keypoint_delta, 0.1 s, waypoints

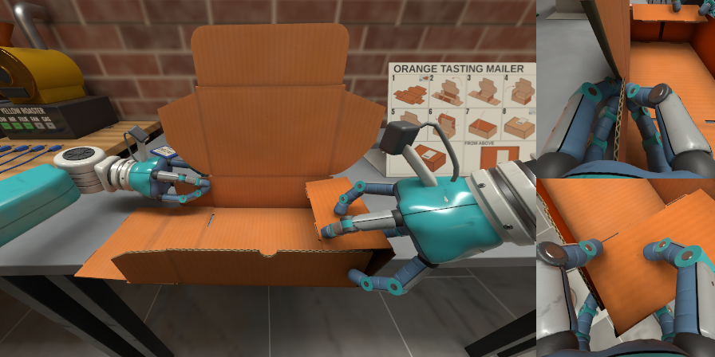R 106 190 160, -57 72 40, 82 46 33, 73, tips 0 -37 122, 31 0 122, 0 50 123, -49 0 123. L -126 203 292, 99 16 1, 13 -71 -70, 0, tips 0 5 122, 8 0 123, 0 -9 122, -6 0 122. Base. Head 0 33. Camera 1045, 0 54 84, 100 0 0

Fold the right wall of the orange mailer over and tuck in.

R485493505530532498510504486t500495501i518500501m500487499r511500499 L500500500500504504501497497t499472475i463506465m498518489r537504459 B499500500 E499500
